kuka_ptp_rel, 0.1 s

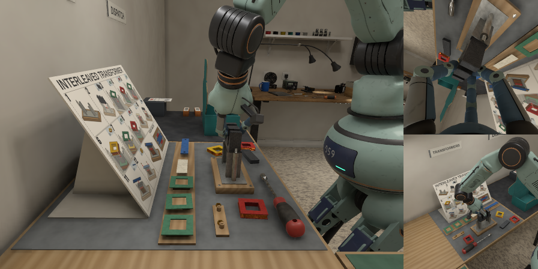R joints -23 33 99 -31 64 50, 429 80 130, -11 -50 -86, 99 -13 -5, 15, tips 0 -33 145, 5 5 146, -4 5 145. Torso joints 264. Base. Camera 575 658 311, -13 -94 -31, -99 13 3

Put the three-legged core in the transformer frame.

PTP_REL {A1 0.14, A2 0.86, A3 0.12, A4 -0.31, A5 -0.88, A6 0.48}
GRIP(30.3)
